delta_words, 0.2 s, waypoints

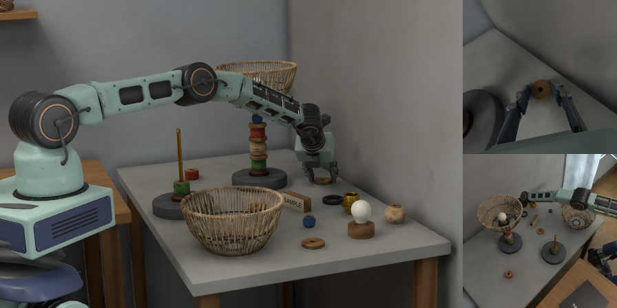R 229 585 2083, 19 70 68, 96 -1 -27, 50. Base. Camera 1350, -1 24 97, 100 4 0

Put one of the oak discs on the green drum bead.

R left 15 up 16 near 22 tipaway 0 close 10 B500500500
